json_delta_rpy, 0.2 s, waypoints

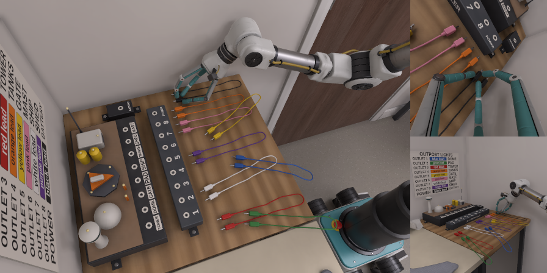R 594 -555 20, 63 -6 -77, 30 -90 32, 20, tips 0 -16 199, 14 8 200, -14 8 200. Base. Camera 756 39 802, -20 -47 -86, -94 32 5

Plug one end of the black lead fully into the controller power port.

{"arm": {"position": {"x": 4.7, "y": 0.8, "z": -5.8}, "rotation": {"roll": 0.0, "pitch": 0.1, "yaw": 0.2}, "thumb": {"thumb_x": 0.0, "thumb_y": -0.7, "thumb_z": 0.5}, "index": {"index_x": 0.0, "index_y": 0.1, "index_z": -0.4}, "middle": {"middle_x": 0.0, "middle_y": 0.1, "middle_z": -0.4}}, "base": {"forward": -0.1, "left": 0.0, "turn_left": 0.0}}
